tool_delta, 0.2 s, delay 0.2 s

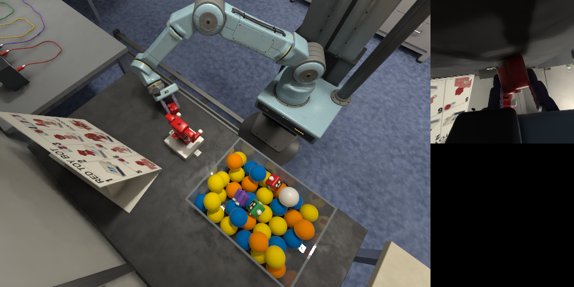R -190 733 487, 45 63 -64, 82 0 58, 36. Base. Camera 763, 1 91 41, 100 -1 0

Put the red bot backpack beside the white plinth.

R502500502500500500464 B500500500
